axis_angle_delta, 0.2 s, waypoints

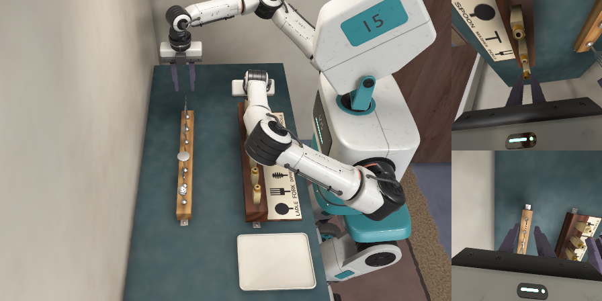R 542 -302 179, 0 0 -100, -100 0 0, 42. L 321 -279 152, 0 -64 -77, 100 -1 0, 18. Base. Camera 438 804 1106, -2 -66 -75, -100 3 0

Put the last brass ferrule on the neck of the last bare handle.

right position: 0.0 0.0 0.0
left position: 0.1 -0.8 -0.1; rotation: 0.10 -0.29 -0.95 0.1; gripper: 1.2
